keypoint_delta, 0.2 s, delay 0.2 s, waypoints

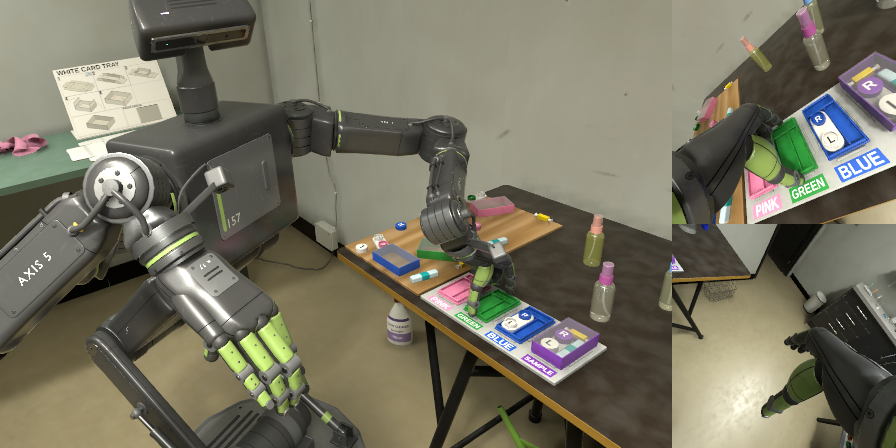R -119 372 428, 0 100 0, 85 0 -53, 96, tips 15 -12 123, 21 106 124, 4 106 125, -13 107 122, -28 104 102. L 248 595 834, 2 100 -2, -84 1 -55, 60, tips 15 3 124, 15 -97 125, 6 -45 62, -10 -43 56, -22 -42 51. Base. Camera 620, -4 44 90, 100 8 0

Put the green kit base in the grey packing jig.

R500500501500500499500499499 L501501499501499506493500501t500501500i500499500m500500500r500500500l500500500 B500500500
